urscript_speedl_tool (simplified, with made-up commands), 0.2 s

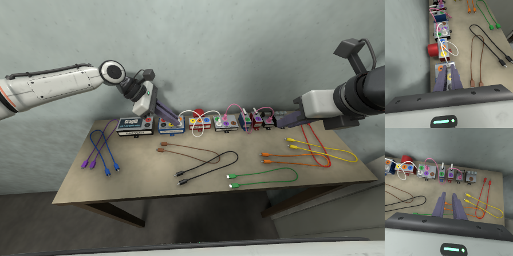R 275 303 275, -2 88 47, 100 0 4, 21. L -66 402 378, 61 79 5, 6 2 -100, 12. Base. Head -2 50. Camera 1339, 0 76 65, 100 0 0

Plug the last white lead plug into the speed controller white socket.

right: speedl(in_tool([0.000, 0.000, 0.000, 0.00, 0.00, 0.00]), a=5)
right: rq_move(214)
left: speedl(in_tool([0.000, 0.000, 0.000, 0.00, 0.00, 0.00]), a=5)
left: rq_move(202)
set_base([0.000, 0.000, 0.00])
set_head([0.00, 0.00])
